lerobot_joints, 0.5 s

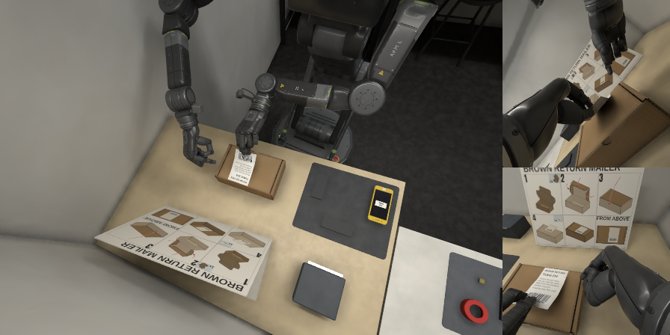R joints 69 41 -90 74 88 -28 41, 595 -154 922, -7 58 -81, 100 0 -9, 0, tips 21 44 80, 17 48 124, 6 44 74, -10 40 66, -22 38 60. L joints 43 0 -82 82 -33 -87 73, 512 -66 923, 60 26 -75, -80 11 -60, 0, tips 17 -40 125, 22 -54 125, 5 -49 122, -10 -43 55, -22 -42 51. Torso joints 385. Base. Camera 764 217 1637, -27 -31 -91, -50 86 -14
{"right_j1.pos": 69.3, "right_j2.pos": 41.2, "right_j3.pos": -89.6, "right_j4.pos": 73.7, "right_j5.pos": 88.2, "right_j6.pos": -27.8, "right_j7.pos": 40.8, "right_grip.pos": 0, "right_thumb_x.pos": 20.6, "right_thumb_y.pos": 44.2, "right_thumb_z.pos": 80.2, "right_index_x.pos": 17.2, "right_index_y.pos": 47.8, "right_index_z.pos": 124.5, "right_middle_x.pos": 6.0, "right_middle_y.pos": 43.9, "right_middle_z.pos": 74.2, "right_ring_x.pos": -9.7, "right_ring_y.pos": 39.8, "right_ring_z.pos": 66.1, "right_little_x.pos": -22.1, "right_little_y.pos": 38.5, "right_little_z.pos": 59.9, "left_j1.pos": 43.1, "left_j2.pos": 0.2, "left_j3.pos": -81.7, "left_j4.pos": 82.3, "left_j5.pos": -33.4, "left_j6.pos": -87.0, "left_j7.pos": 72.9, "left_grip.pos": 0, "left_thumb_x.pos": 17.1, "left_thumb_y.pos": -40.3, "left_thumb_z.pos": 125.2, "left_index_x.pos": 22.0, "left_index_y.pos": -53.8, "left_index_z.pos": 125.3, "left_middle_x.pos": 4.9, "left_middle_y.pos": -48.7, "left_middle_z.pos": 121.5, "left_ring_x.pos": -10.3, "left_ring_y.pos": -43.2, "left_ring_z.pos": 55.5, "left_little_x.pos": -21.9, "left_little_y.pos": -41.9, "left_little_z.pos": 50.6, "t1.pos": 384.7, "forward.pos": 0.0, "left.pos": 0.0, "turn_left.pos": 0.0}

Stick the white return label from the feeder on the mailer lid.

{"right_j1.pos": 69.3, "right_j2.pos": 41.2, "right_j3.pos": -89.6, "right_j4.pos": 73.7, "right_j5.pos": 88.3, "right_j6.pos": -27.8, "right_j7.pos": 40.7, "right_grip.pos": 0, "right_thumb_x.pos": 20.5, "right_thumb_y.pos": 44.1, "right_thumb_z.pos": 80.2, "right_index_x.pos": 17.1, "right_index_y.pos": 48.4, "right_index_z.pos": 124.9, "right_middle_x.pos": 6.0, "right_middle_y.pos": 43.9, "right_middle_z.pos": 74.1, "right_ring_x.pos": -9.7, "right_ring_y.pos": 39.8, "right_ring_z.pos": 66.0, "right_little_x.pos": -22.1, "right_little_y.pos": 38.5, "right_little_z.pos": 59.8, "left_j1.pos": 41.5, "left_j2.pos": -0.1, "left_j3.pos": -82.7, "left_j4.pos": 81.4, "left_j5.pos": -35.0, "left_j6.pos": -87.1, "left_j7.pos": 74.3, "left_grip.pos": 0, "left_thumb_x.pos": 17.0, "left_thumb_y.pos": -47.0, "left_thumb_z.pos": 123.5, "left_index_x.pos": 21.7, "left_index_y.pos": -51.3, "left_index_z.pos": 124.4, "left_middle_x.pos": 4.9, "left_middle_y.pos": -47.8, "left_middle_z.pos": 121.3, "left_ring_x.pos": -10.6, "left_ring_y.pos": -43.5, "left_ring_z.pos": 55.3, "left_little_x.pos": -21.4, "left_little_y.pos": -41.9, "left_little_z.pos": 50.6, "t1.pos": 384.7, "forward.pos": 0.0, "left.pos": 0.1, "turn_left.pos": 0.0}
